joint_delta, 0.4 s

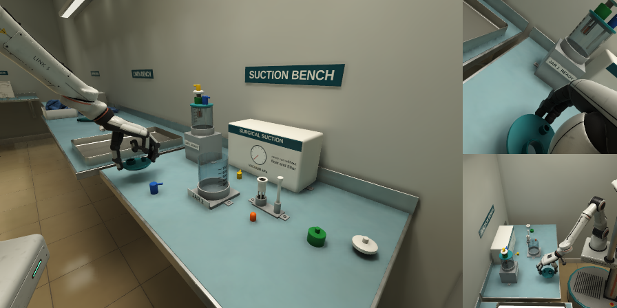R joints -64 16 113 -62 40 74, 394 492 75, 2 -1 -100, 95 32 1, 99, tips 21 7 177, 34 127 178, 9 127 178, -14 58 85, -30 58 76. Torso joints 461. Base. Camera 423 -357 393, 38 86 -35, 91 -40 1

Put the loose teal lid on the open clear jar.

R564464441512697480485t501515500i499493501m500493499r499501496l500501496 B500500500
